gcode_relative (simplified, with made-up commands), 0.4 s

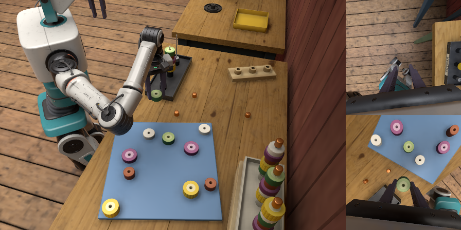R 352 -354 137, 0 0 -100, -100 7 0, 46. L 283 193 239, 1 0 -100, 79 -62 1, 40. Base. Camera 76 -1103 870, 29 62 -73, 91 -42 0

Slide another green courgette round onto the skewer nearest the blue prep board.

T1 G91 G1 X40.3 Y67.3 Z55.0 A0.0 B0.0 C0.0 S44.0
